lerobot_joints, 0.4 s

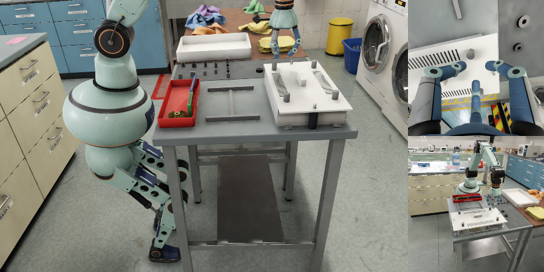R joints -1 25 83 -1 62 -45, 533 5 120, 0 -1 -100, 70 72 -1, 41, tips 0 -29 146, 25 14 146, -25 14 146. Torso joints 202. Base. Camera 276 -1119 513, -3 84 -54, 100 -1 -7
{"j1.pos": -0.7, "j2.pos": 25.3, "j3.pos": 82.7, "j4.pos": -0.6, "j5.pos": 61.8, "j6.pos": -44.9, "grip.pos": 29, "thumb_x.pos": 0.0, "thumb_y.pos": -28.9, "thumb_z.pos": 146.4, "index_x.pos": 24.9, "index_y.pos": 14.1, "index_z.pos": 146.4, "middle_x.pos": -25.0, "middle_y.pos": 14.3, "middle_z.pos": 146.1, "t1.pos": 201.9, "forward.pos": 0.0, "left.pos": 0.0, "turn_left.pos": 0.0}

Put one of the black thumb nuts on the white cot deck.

{"j1.pos": -11.6, "j2.pos": 22.2, "j3.pos": 90.3, "j4.pos": -2.3, "j5.pos": 57.5, "j6.pos": -68.8, "grip.pos": 29, "thumb_x.pos": 0.0, "thumb_y.pos": -28.7, "thumb_z.pos": 146.4, "index_x.pos": 25.0, "index_y.pos": 14.1, "index_z.pos": 146.3, "middle_x.pos": -25.1, "middle_y.pos": 14.2, "middle_z.pos": 146.0, "t1.pos": 201.9, "forward.pos": -0.2, "left.pos": 0.1, "turn_left.pos": 0.0}
